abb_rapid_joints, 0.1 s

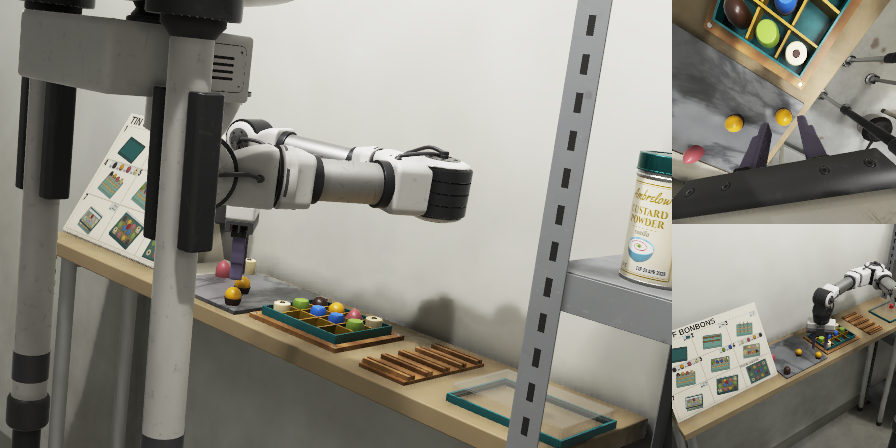R joints 29 89 -87 134 -89 93 -30, 515 214 70, 0 0 -100, -71 -71 0, 37. Torso joints 638. Camera -502 -987 440, 71 69 -17, 71 -70 12
MoveAbsJ [28.7,89.0,-87.0,133.6,-88.7,93.1,-30.0], vmax, fine, tool0;
g_MoveTo 37.1;
Set_torso [638.3];

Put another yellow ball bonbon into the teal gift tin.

MoveAbsJ [28.2,88.6,-87.9,133.5,-89.6,92.6,-29.7], vmax, fine, tool0;
